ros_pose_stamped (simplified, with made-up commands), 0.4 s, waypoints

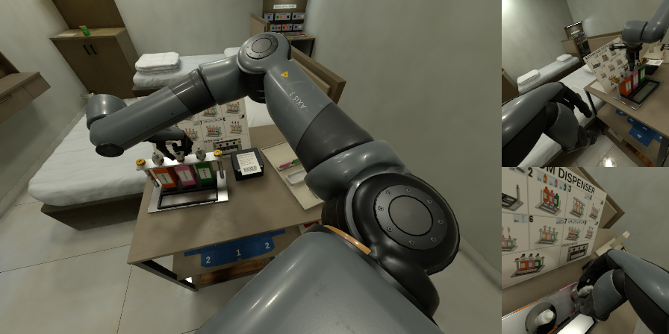R 593 -109 171, 0 0 -100, 9 -100 0, 26, tips 16 25 123, 25 68 124, 6 68 124, -13 42 58. L 617 355 304, -16 -30 -94, -68 72 -12, 12, tips 17 -26 124, 25 -67 125, 6 -44 75, -13 -40 66. Base. Head -38 48. Camera 113 -49 565, 53 -41 -74, -62 -79 0
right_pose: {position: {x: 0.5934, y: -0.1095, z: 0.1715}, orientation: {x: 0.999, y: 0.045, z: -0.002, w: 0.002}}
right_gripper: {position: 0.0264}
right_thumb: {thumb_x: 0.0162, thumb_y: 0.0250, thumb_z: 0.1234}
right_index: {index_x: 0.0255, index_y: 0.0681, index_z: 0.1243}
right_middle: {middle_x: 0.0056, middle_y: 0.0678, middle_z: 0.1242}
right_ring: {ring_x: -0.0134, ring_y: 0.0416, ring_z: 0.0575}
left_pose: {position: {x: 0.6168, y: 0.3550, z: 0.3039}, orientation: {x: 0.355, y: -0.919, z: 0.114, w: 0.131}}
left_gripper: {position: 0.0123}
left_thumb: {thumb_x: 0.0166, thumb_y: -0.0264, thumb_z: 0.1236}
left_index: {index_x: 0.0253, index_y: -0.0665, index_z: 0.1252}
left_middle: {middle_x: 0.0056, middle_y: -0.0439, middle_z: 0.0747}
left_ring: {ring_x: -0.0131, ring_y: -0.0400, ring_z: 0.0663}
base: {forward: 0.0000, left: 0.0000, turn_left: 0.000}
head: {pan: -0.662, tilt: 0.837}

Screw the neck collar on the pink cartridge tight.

right_pose: {position: {x: 0.5938, y: -0.1097, z: 0.1703}, orientation: {x: 0.950, y: -0.312, z: -0.005, w: 0.006}}
right_gripper: {position: 0.0118}
right_thumb: {thumb_x: 0.0191, thumb_y: 0.0423, thumb_z: 0.1192}
right_index: {index_x: 0.0246, index_y: 0.0583, index_z: 0.1225}
right_middle: {middle_x: 0.0056, middle_y: 0.0591, middle_z: 0.1213}
right_ring: {ring_x: -0.0134, ring_y: 0.0426, ring_z: 0.0565}
left_pose: {position: {x: 0.6166, y: 0.3554, z: 0.3040}, orientation: {x: 0.355, y: -0.919, z: 0.114, w: 0.132}}
left_thumb: {thumb_x: 0.0174, thumb_y: -0.0263, thumb_z: 0.1236}
left_index: {index_x: 0.0256, index_y: -0.0657, index_z: 0.1252}
left_middle: {middle_x: 0.0056, middle_y: -0.0434, middle_z: 0.0749}
left_ring: {ring_x: -0.0132, ring_y: -0.0400, ring_z: 0.0661}
base: {forward: -0.0001, left: 0.0000, turn_left: 0.000}
